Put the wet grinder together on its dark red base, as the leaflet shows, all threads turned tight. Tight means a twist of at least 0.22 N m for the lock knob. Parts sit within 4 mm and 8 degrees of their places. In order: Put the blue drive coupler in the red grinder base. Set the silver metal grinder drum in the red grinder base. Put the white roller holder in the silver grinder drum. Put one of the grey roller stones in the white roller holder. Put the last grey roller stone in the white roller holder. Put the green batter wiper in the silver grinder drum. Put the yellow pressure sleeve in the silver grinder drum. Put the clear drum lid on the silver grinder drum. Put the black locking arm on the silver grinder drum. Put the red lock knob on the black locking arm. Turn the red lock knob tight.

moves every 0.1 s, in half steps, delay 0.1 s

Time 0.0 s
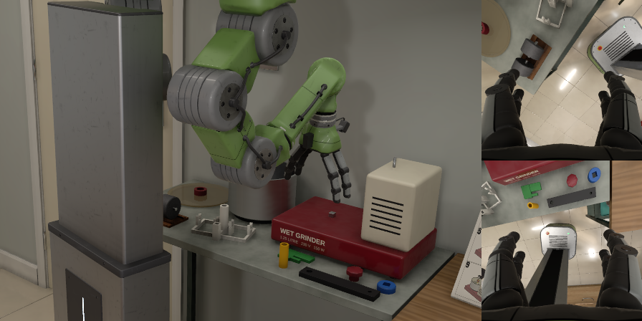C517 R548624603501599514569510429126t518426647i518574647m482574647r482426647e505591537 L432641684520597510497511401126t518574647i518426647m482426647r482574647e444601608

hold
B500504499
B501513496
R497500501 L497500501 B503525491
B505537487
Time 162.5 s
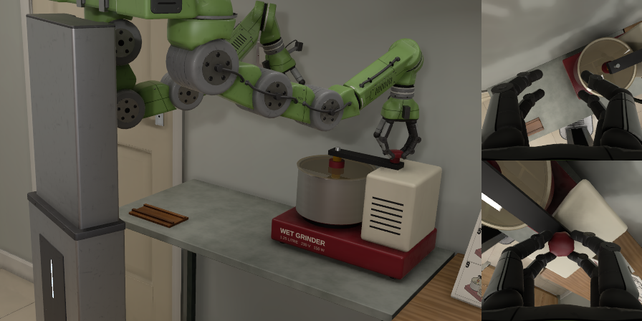C517 R607621662501600500600499510028t520478646i518522646m482516645r482483646e546583619 L540597718537591521549500413059t519537646i518462647m482463647r482537647e463587675

R496496500498404499500m500512502r500489501
R495498497498386499500t499499500i500501500m500507501r500493500
R495498497499382502500t499500501m500502501r500498501
R496498496499382502500
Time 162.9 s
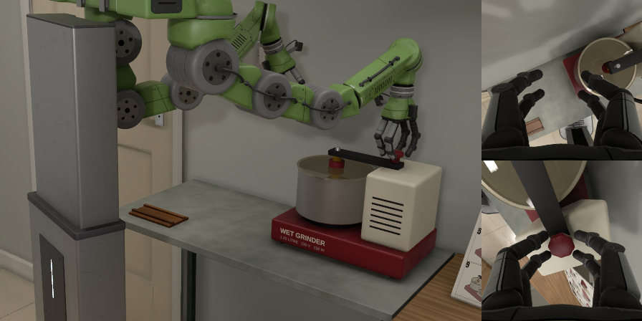C517 R607621663501600500577499564038t519473646i518527646m482527646r482473646e546583619 L540597719537591521549500413059t519537646i518462647m482463647r482537647e463587675

R497496496500382500500
R495498497500382500500r500501500
R495498497500382500500
R496498498498382499500
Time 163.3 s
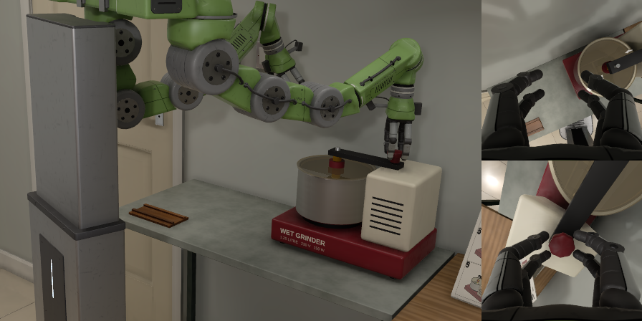C517 R607621662500600500497500600037t518473647i518526646m482527647r482473647e546581619 L540597718537591521549500413059t519537646i518462647m482463647r482537647e463587675

R496498498498382499500
R495496497500382500500
R496498496500382500500e499496497
R497498496500384500500
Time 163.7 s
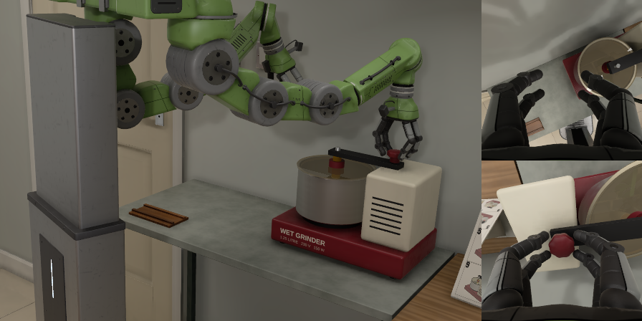C517 R607621662501600500420501560037t518473647i518526646m482527647r482473647e545580619 L540597718537591521549500413059t519537646i518462647m482463647r482537647e463587675

R496498498500384500500
R496498498500382500500
R496498498500382500500
R496496498500382500500
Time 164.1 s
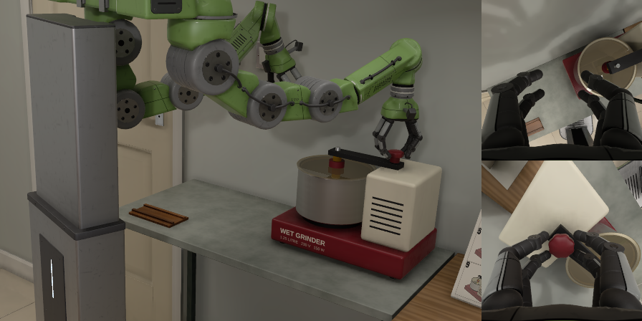C517 R607621662500600500403500475037t518473647i518526646m482527647r482473647e545578619 L540597718537591521549500413059t519537646i518462647m482463647r482537647e463587675

R495498497500382500500
R496498498501382498500e498492499
R496498498501382498500
R497498496498382499500
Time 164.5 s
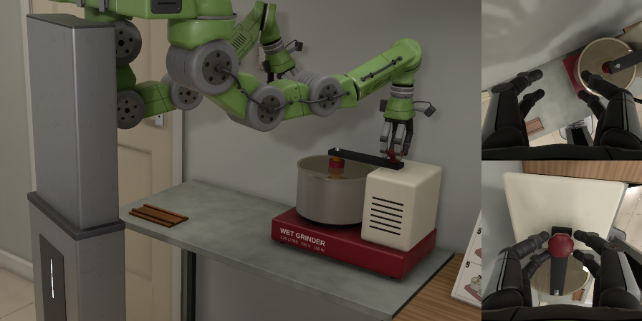C517 R607621662500600500460501409037t518473647i518526646m482527647r482473647e544575618 L540597718537591521549500413059t519537646i518462647m482463647r482537647e463587675

R496498498498382499500
R496498498500384500500
R496498498500392500500
R496498498500432500500
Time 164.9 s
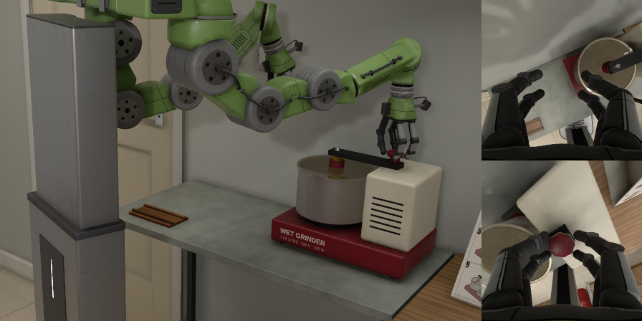C517 R607621662501600500547500412037t518473647i518526646m482527647r482473647e544571618 L540597718537591521549500413059t519537646i518462647m482463647r482537647e463587675

R496498498500476500500
hold
hold
Rt500503500i500498500m500497500r500503500
R497500496t500505500i500496500m500495500r500505500
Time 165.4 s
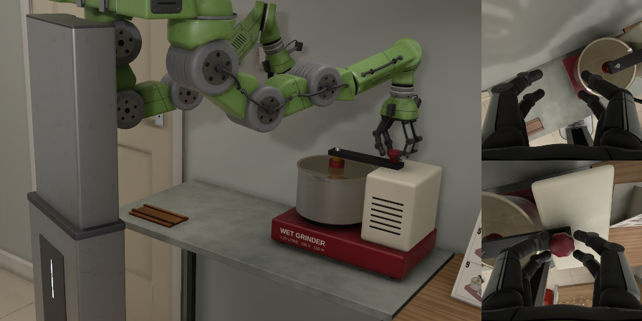C517 R607621662501600500571499430037t518473647i518526646m482527647r482473647e543569618 L540597718537591521549500413059t519537646i518462647m482463647r482537647e463587675

Rt500505500i500496500m500494500r500505500
Rt500505500i500496500m500494500r500505500
Rt500501500i500496500m500494500r500505500
R496498498500508500500i500496501m500494500r500505500
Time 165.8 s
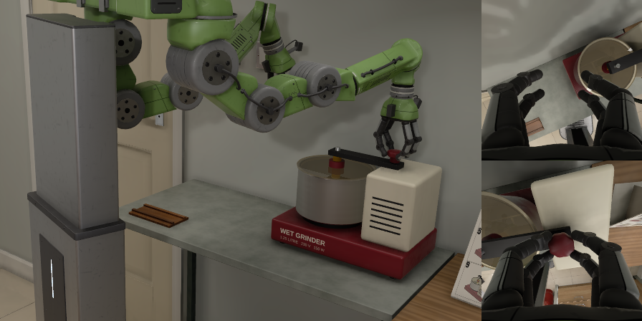C517 R607621662501600500571500429028t518478647i518522646m482520647r482479647e543569617 L540597718537591521549500413059t519537646i518462647m482463647r482537647e463587675

R496498498500550500500i500495501m500498500r500506500
R496500498500594500500t500509497i500490497m500489496r500511496
R496500498501614498500t500524490i500472486m500470485r500529485
R496500498501618498500t500534482i500458472m500456471r500544471
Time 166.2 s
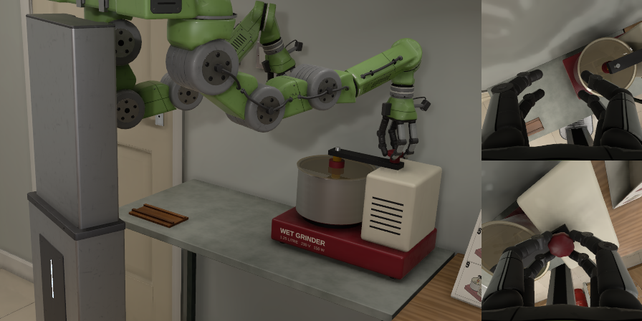C517 R607621662501600500530500405024t518479647i518519647m482517647r482482647e544571618 L540597718537591521549500413059t519537646i518462647m482463647r482537647e463587675

R499498497500618500500t500536480i500455468m500455468r500546468
R499498497502618501500m500457469r500544469
R499498497501618498500m500458470r500543470
R498498495500618500500
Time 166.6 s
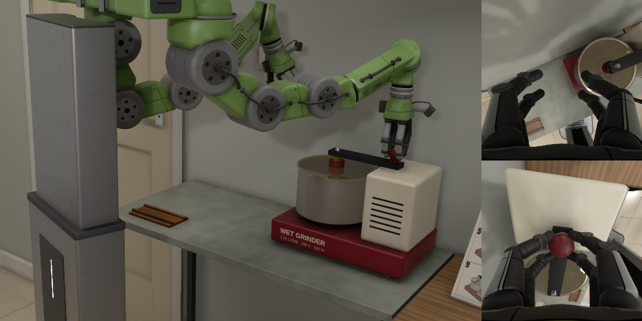C517 R606621663501600500444501417020t519482646i518518646m482514645r482485645e544576618 L540597719537591521549500413059t519537646i518462647m482463647r482537647e463587675

R498498495502618501500
R498498495500618500500
R498496495500618500500
R496496494500618500500
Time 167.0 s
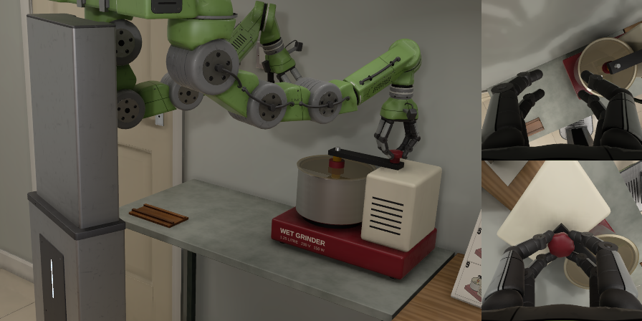C517 R607621663501600500400501492020t519482646i518518646m482514645r482485645e545579619 L540597719537591521549500413059t519537646i518462647m482463647r482537647e463587675

R496498494502618501500
R496498494502618501500
R495496493500618500500
R495498493500618500500
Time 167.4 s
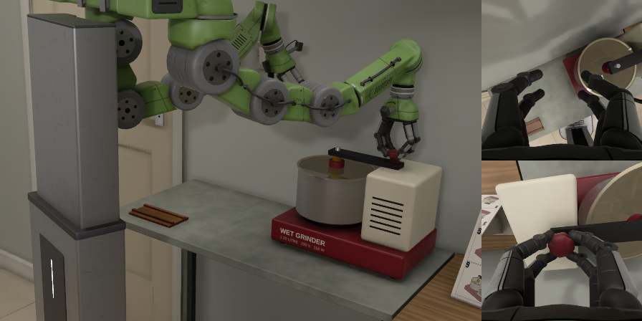C517 R607621663501600500432500573020t519482646i518518646m482514645r482485645e546581619 L540597719537591521549500413059t519537646i518462647m482463647r482537647e463587675

R495498493501618498500
R494498495501618498500
R494498495502618501500
R493498496502618501500
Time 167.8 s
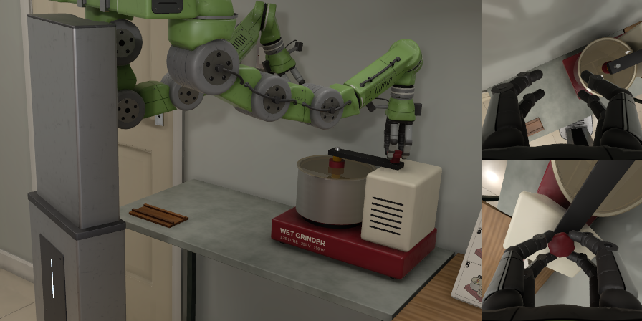C517 R607621662501600500515500599020t519482646i518518646m482514645r482485645e546582619 L540597718537591521549500413059t519537646i518462647m482463647r482537647e463587675

R493498496500618500500
R493498496500616500500
R493498496501616498500
R494498499501610498500
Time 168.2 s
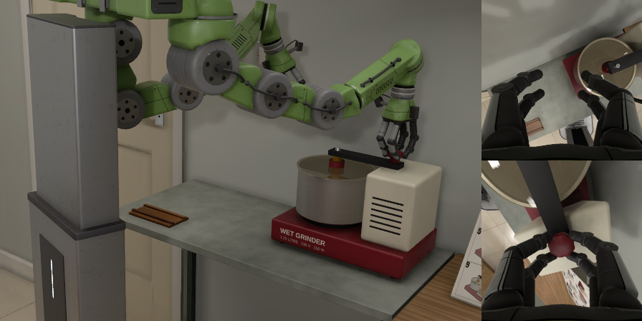C517 R607621662500600500586500550020t520482646i518518646m482514645r482485645e546582619 L540597718537591521549500413059t519537646i518462647m482463647r482537647e463587675

R494498499500568500500t498533481i501455469m501458471r501542471
R494496499500524500500
hold
Ri501455468m501458471r501542471
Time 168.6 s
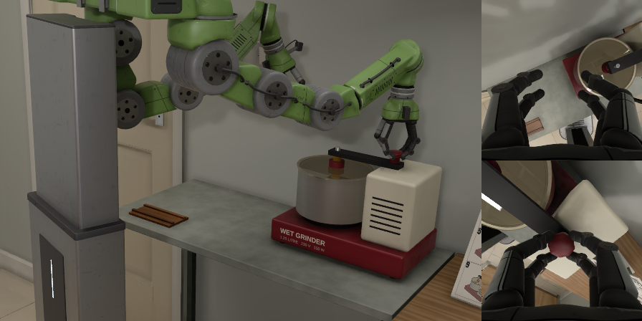C517 R607621662501600500599499510020t519482646i518518646m482514645r482485645e546583619 L540597718537591521549500413059t519537646i518462647m482463647r482537647e463587675

Rt499526487i501463478m501467480r501534480
Rt500509497i500486495m500487495r500513495
Rt500499500i500500501m500500501r500500501
R496494500t500499500i500501500m500501500r500499500
R496496500t500498500i500501500m500501500r500499500
Rt500498499i500501499m500501499r500499499
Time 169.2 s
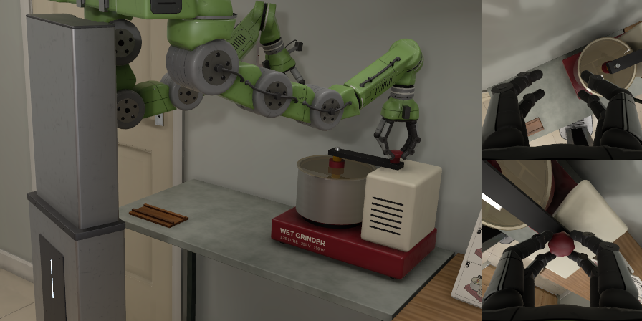C517 R607621662501600500599499510026t520479646i518521647m482516646r482483646e546583619 L540597718537591521549500413059t519537646i518462647m482463647r482537647e463587675

R496496500500490500500t499495500i500505500m500507500r500493500
R494496499500450500500t499493500i500506500m500510500r500491500
R494496499500406500500t499495501m500511500r500490500
R495498497498386499500t500499500i500502500m500506500r500495500
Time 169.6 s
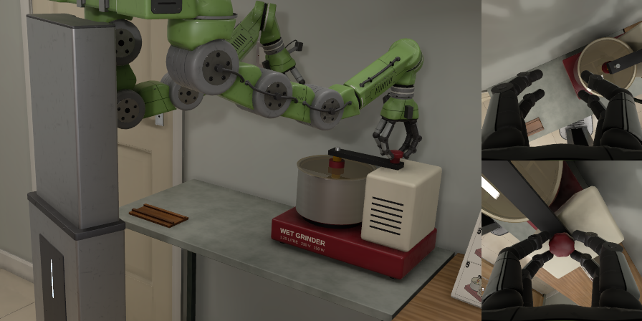C517 R607621662501600500593499536036t519473646i518526646m482524646r482476646e546583619 L540597718537591521549500413059t519537646i518462647m482463647r482537647e463587675

R496498498498382499500t500501500m500501500r500499500
R497498496500382500500t500501500
R496496496500382500500
R496498496500382500500
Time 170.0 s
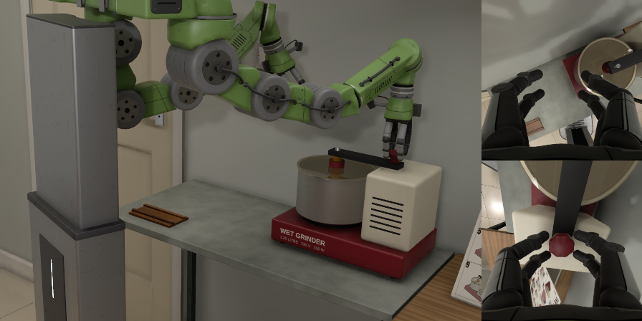C517 R607621662501600500530499595037t519473646i518527647m482527646r482473646e546582619 L540597718537591521549500413059t519537646i518462647m482463647r482537647e463587675

R496498498500382500500
R496498498498382499500
R495498497498382499500
R495498497500382500500e500494500
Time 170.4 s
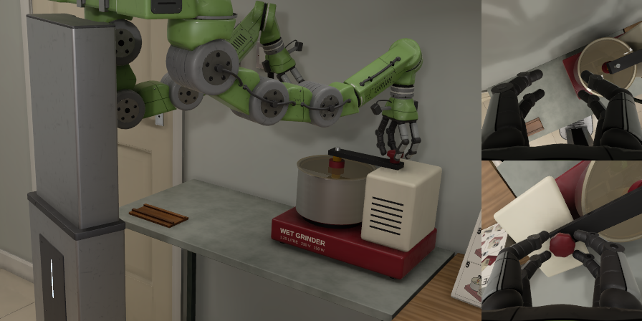C517 R607621662501600500444500583037t519473646i518527647m482526646r482474646e546581619 L540597718537591521549500413059t519537646i518462647m482463647r482537647e463587675

R496498498500382500500
R496496498498382499500
R495498497498382499500
R497498496500382500500
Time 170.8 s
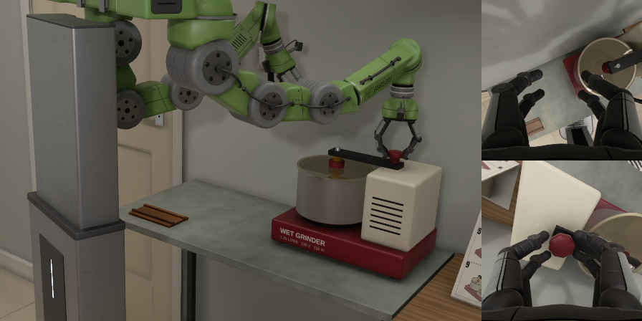C517 R607621662501600500400501508037t519473646i518527647m482526646r482474646e545579619 L540597718537591521549500413059t519537646i518462647m482463647r482537647e463587675

R496498498500384500500
R496498498500384500500e500488500
R496498498500382500500
R497496496500382500500
